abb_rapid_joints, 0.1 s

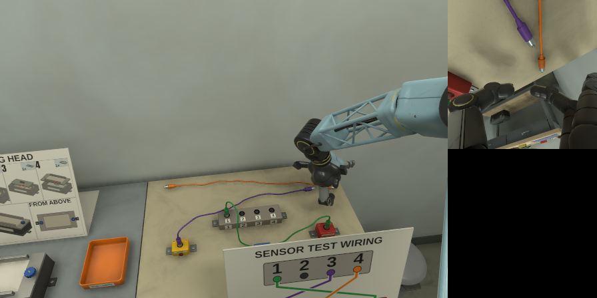R joints 28 60 34 92 110 -57 -104, 779 -176 901, -1 -40 -92, 85 -49 21, 27, tips 0 -26 158, 30 121 160, 0 24 160, -30 122 159. Torso joints 619. Base. Camera 169 183 1719, 72 1 -69, -3 -100 -4
MoveAbsJ [27.8,60.5,33.6,91.6,109.6,-57.0,-104.1], vmax, fine, tool0;
g_MoveTo 27.0;
Set_thumb [0.0,-26.2,157.8];
Set_index [30.3,121.0,160.3];
Set_middle [0.0,24.1,159.9];
Set_ring [-30.3,122.4,159.1];
Set_torso [619.0];
Set_base [0.0,0.0,0.0];

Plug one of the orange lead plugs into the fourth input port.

MoveAbsJ [26.0,59.5,31.1,91.9,108.0,-53.9,-86.6], vmax, fine, tool0;
g_MoveTo 27.4;
Set_thumb [0.0,-25.8,158.1];
Set_index [30.3,124.0,157.3];
Set_middle [0.0,24.3,160.1];
Set_ring [-30.3,125.6,155.9];
